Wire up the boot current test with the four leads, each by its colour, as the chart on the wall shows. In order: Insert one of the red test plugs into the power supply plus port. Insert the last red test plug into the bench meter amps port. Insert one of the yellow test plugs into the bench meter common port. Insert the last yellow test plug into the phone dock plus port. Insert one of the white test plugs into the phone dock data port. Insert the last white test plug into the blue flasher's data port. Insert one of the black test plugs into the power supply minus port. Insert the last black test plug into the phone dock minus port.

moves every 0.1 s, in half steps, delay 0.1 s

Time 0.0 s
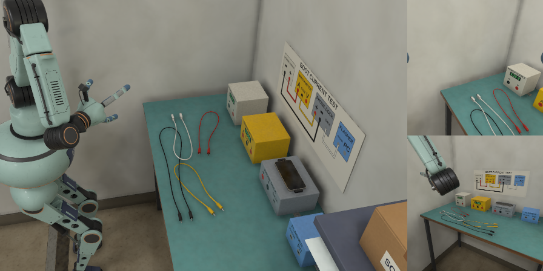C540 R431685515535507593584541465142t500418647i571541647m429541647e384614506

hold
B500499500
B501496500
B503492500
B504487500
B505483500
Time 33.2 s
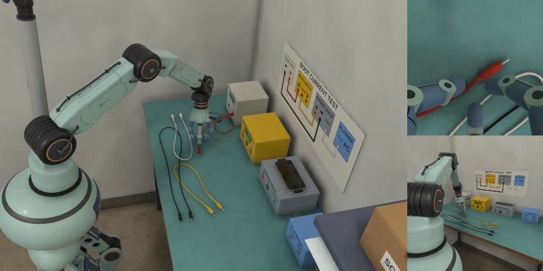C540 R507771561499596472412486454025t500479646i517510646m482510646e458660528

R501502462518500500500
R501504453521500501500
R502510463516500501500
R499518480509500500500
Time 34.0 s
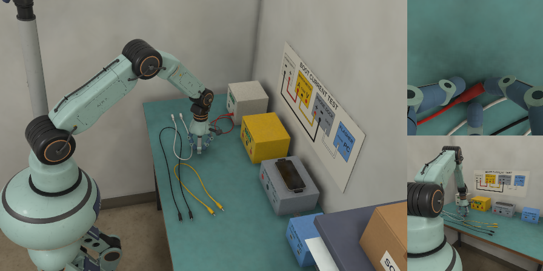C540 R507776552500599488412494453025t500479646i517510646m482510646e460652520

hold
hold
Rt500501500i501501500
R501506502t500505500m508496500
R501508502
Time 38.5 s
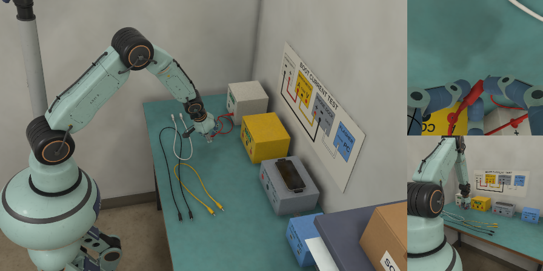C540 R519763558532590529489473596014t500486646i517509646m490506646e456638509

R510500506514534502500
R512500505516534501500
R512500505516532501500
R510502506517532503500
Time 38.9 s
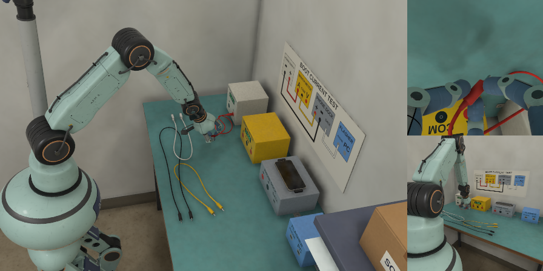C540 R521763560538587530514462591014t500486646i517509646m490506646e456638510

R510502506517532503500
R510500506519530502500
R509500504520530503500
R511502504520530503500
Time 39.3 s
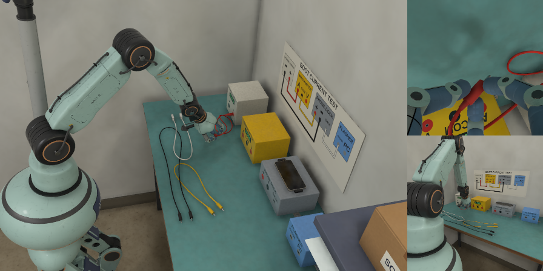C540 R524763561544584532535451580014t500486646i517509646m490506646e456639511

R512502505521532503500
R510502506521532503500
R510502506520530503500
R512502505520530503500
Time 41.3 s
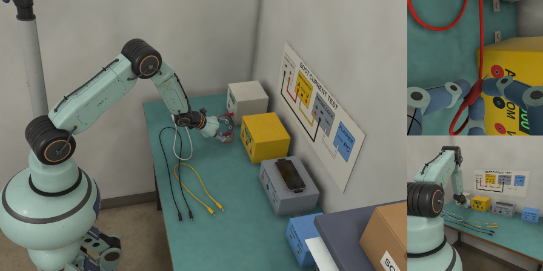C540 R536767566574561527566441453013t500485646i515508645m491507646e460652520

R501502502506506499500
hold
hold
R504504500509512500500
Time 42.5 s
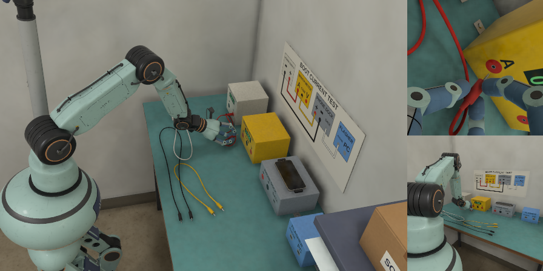C540 R541771567582553520546458422013t500485646i515508645m491507646e461661525

hold
R502500499t500505498i497499499m504495497
R509504500i496498498m505495496
R518506500t500506497m506494496
R521506501
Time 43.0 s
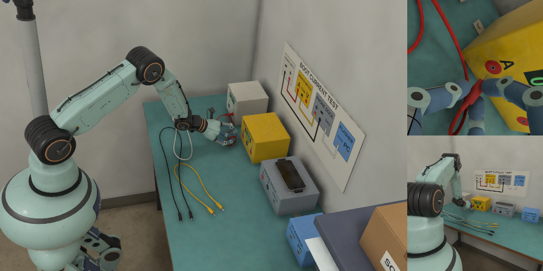C540 R542771567582553520546458422012t500486646i515508645m491507646e461661525

R518506500
R513504500
R512500501
R508494503
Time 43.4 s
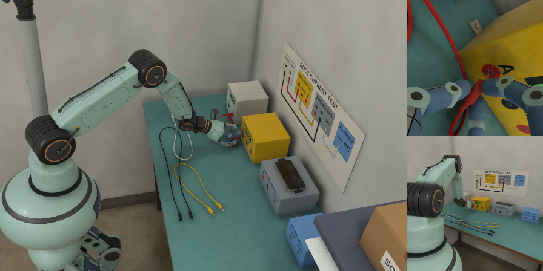C540 R546772567582553520546458422012t500486646i515508645m492507646e463664525

R505492504
R503490505
R502490504t500506498i495497498m506494496
R501494502i497498499
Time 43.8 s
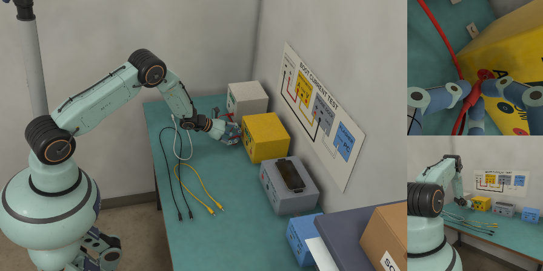C540 R547771568582553520546458422010t500486646i513507644m492506646e463663525

Rt500507497m507494495
Rt500508496i498498499m508493495
Ri497497498m509493494
Rt500510495i495496497m510491493
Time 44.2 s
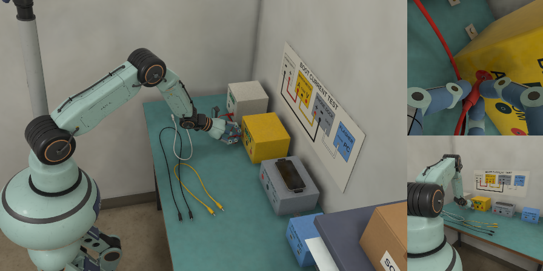C540 R547770568582553520546458422009t500487646i512507644m492506645e462663525

Rt500513494i491494495m514489491
R503502501t500513493i490494494m514489490
hold
R503502501m513488490
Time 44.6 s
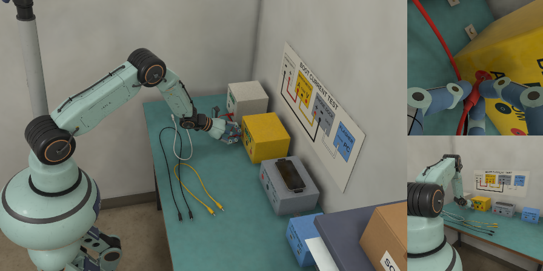C540 R547770568582553520546458422008t500488646i512506644m493507645e463663525

hold
R505502502
R510502502
R513502503
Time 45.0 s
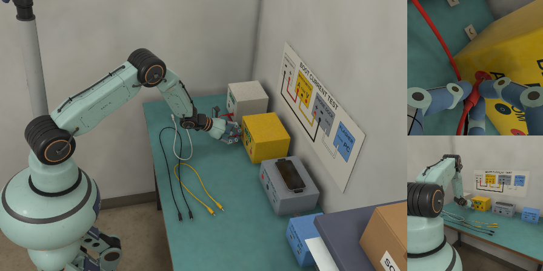C540 R547770568582553520546458422007t500488646i512506644m493506645e463663525

R513502504
R511504504
R508502503
Ri491495496m512487491
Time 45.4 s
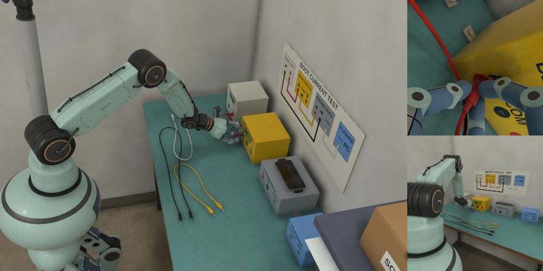C540 R548770569582553520546458422007t500487646i512506643m493506645e463663525

hold
hold
R504502500t500507497i496498498m506494496
R502504499t500501500i500500499m501500500
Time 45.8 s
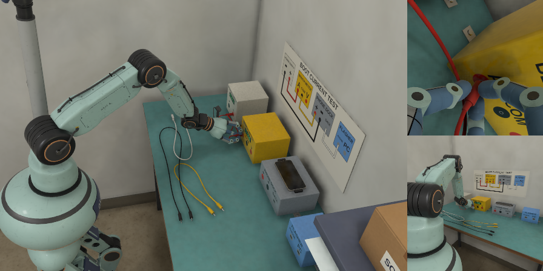C540 R548770569582553520546458422007t500487646i512506644m493506645e463663525

R502502499t500498500i502501500m498501500
Rt500496500i504502500m497502500
R501498502
Ri501501500
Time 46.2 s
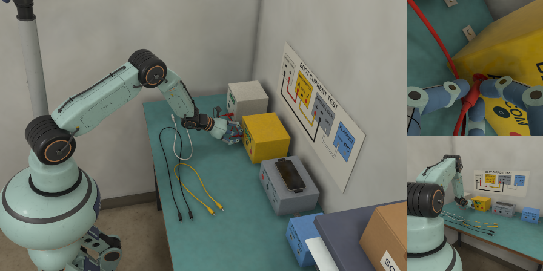C540 R548770569582553520546458422014t500484646i514507643m490508645e463663524

R497500499502500495500t500498500i500500501m495502500
R497502499504500489500t500498500i501501502m494502501
R497504499504500482500t500498500i502502502m494502501
R496504500505500475500t500498500i502502502
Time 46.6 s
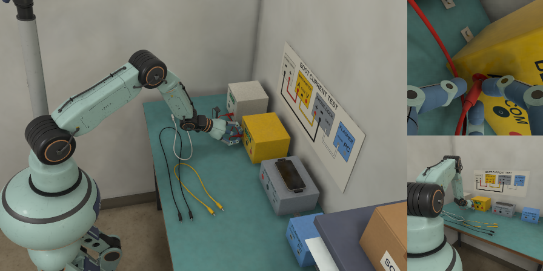C540 R548770569585548521544457421020t500481646i516508645m485510646e463664525

R496504500506500472500
R496504502506502472500
R496502502504500478500
R496502500503500485500
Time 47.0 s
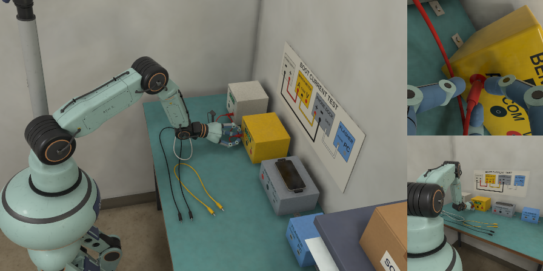C540 R547770569593530522535452419024t500480646i517510646m483511646e464672528

R497500499503500492500
R500500500
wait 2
R500502500t500504500i496498500m503498500
R502504499
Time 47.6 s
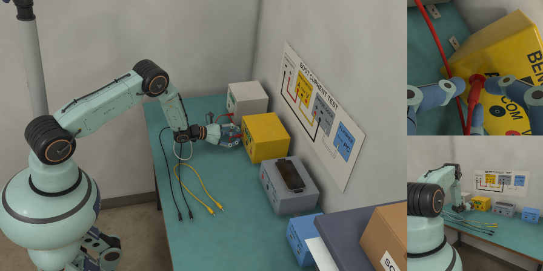C540 R547770569594524523532452419024t500480646i517510646m483511646e464675529

Rt500504500i496498500m503497500
Rt500504500i496498500m503497500
Rt500504500i496498500m504498500
Rt500504500i496498500m504498500
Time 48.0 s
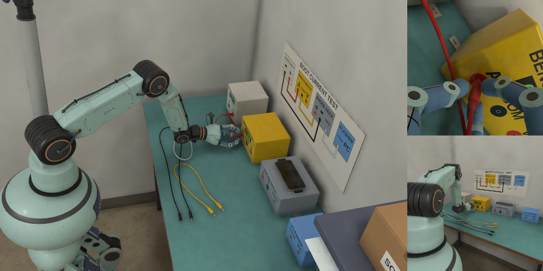C540 R547771569594524523532452419015t500484646i513508647m486508646e464676529

Rt500504500i496497500m504498500
Rt500499500i500500499m504498500
R503500501t500505498i493496496m506496497
R505500502t500515492i481489488m517490488
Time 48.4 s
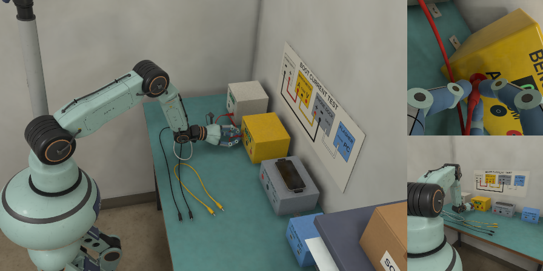C540 R547771569594524523532452419010t500487647i511507647m489506647e464676529

R511500504t500519490i477486484m522488484
R516500505t500519490i477486484m522487484
R521500505t500520488i475485482m524486482
R525502505t500522486i473484479m527485479
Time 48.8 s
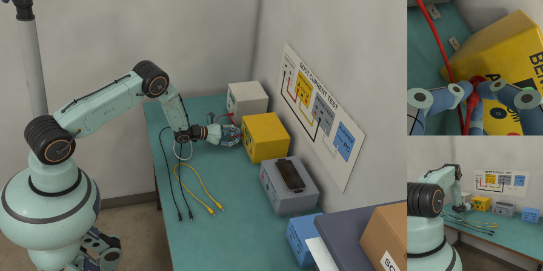C540 R548770569594524523533452419006t500489646i509506645m490505646e464676529

R524502503t500524485i472483478m528485478
R520502503
Rt500523486
hold
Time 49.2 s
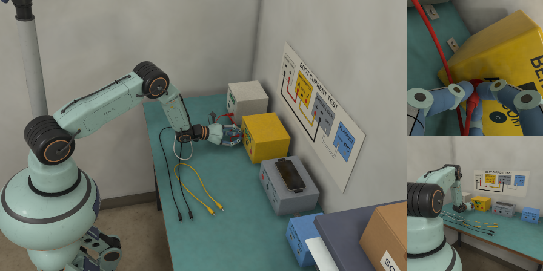C540 R549770570594524523533452419005t500489646i508506645m490505645e465677529

hold
R513502503
R507502501
R502502499
R497502499
R497502499
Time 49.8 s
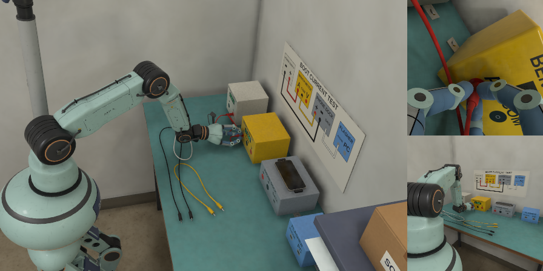C540 R549770570594524523533452419005t500489646i509506645m490505645e465677529

Rt500521488i474485481m525486481
Rt500522487i473484479m527485480
Rt500523486i472483477m528484478
hold
R500500500t500516490i480487485m520489485
R502500499t500502497i496497495m505498495
Rt500492500i507504500m493504500
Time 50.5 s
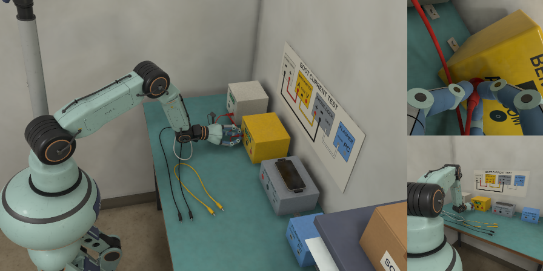C540 R549770570594524523532452419006t500489646i509506646m490505646e465677529

Rt500491501i509505501m491505501
Rt500491501i509505502m491506502
Rt500496501i505503501m496503501
Ri501500500
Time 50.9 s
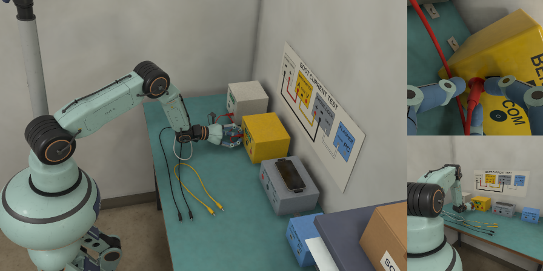C540 R549771569594524523532452419025t500479646i518510646m482510646e465677529

Rt500501500
R498500501
R487498497
R477494494
R464480491503498505500
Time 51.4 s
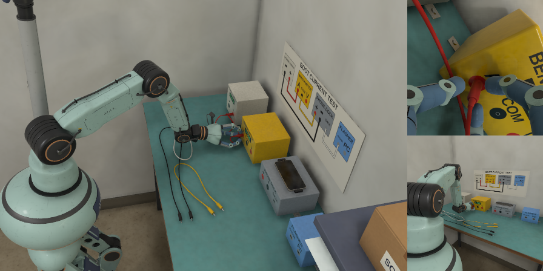C540 R547770569594524523532452419026t500479647i518510646m482511646e464676529

R457464486508494512500
R460458471520492526500
R469464453529494539500
R476474436531498547500
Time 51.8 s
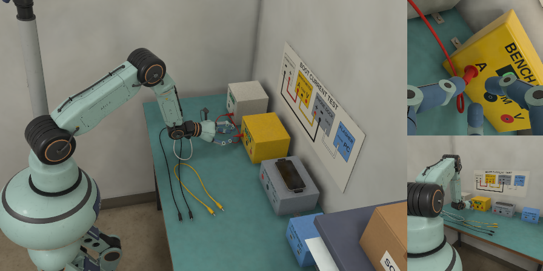C540 R539763564589535530542466416026t500479647i518510646m482511646e462663525

R482486426530502550500
R485492418528508551500
R486496415524514551500
R484498412519518551500
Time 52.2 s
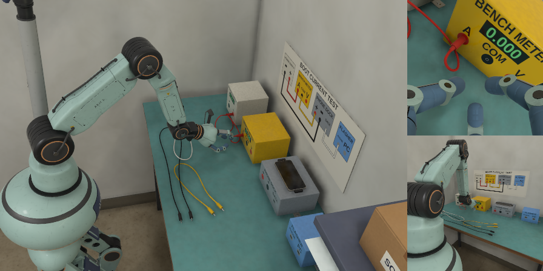C540 R534761548573557537545501411026t500479647i518510646m482511646e462646509

R484498407515522551500
R485500404507528548500
R486502402499532546500
R485502400491534540500
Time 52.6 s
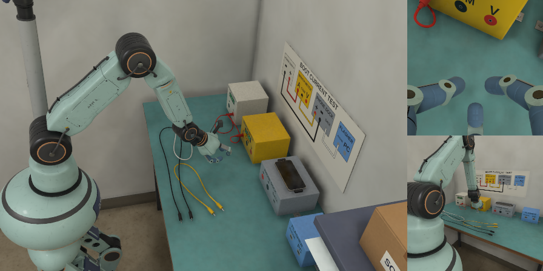C540 R530761527555578531522522405026t500479647i518510646m482511646e461635495

R485504400484538535500
R485506404481540534500
R486506406481540532500
R486510406479540529500
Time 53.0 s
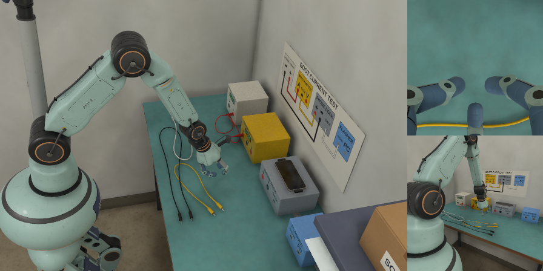C540 R525763505537592509489514402025t500479647i518510646m482511646e458631488

R488514410475540526500
R491522429472534521500
R495526451474526515500
R497528477484514508500
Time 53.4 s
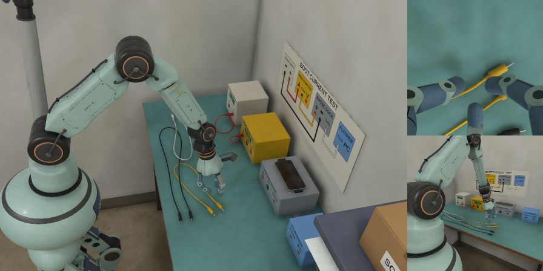C540 R522767486520597483462492408025t500479647i518510646m482511646e461633486

R500526496493504504500
R500516500
hold
hold
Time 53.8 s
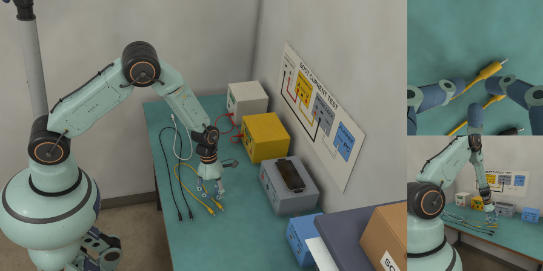C540 R522771484516596478459486410025t500479647i518510646m482511646e465638488

R505502493504500503500
R514504484507500505500
R523504470512500510500
R529506465517500512500
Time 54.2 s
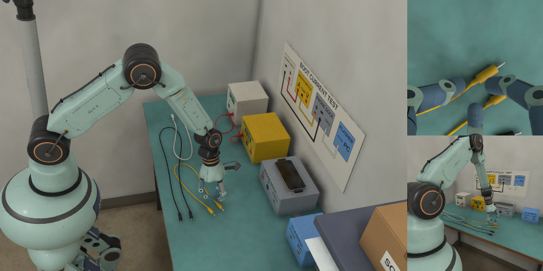C540 R524772482513597481459488409025t500479647i518510646m482511646e466639486

R524514472515500508500
R512520485509498504500
R504518495
R498514501500500500500
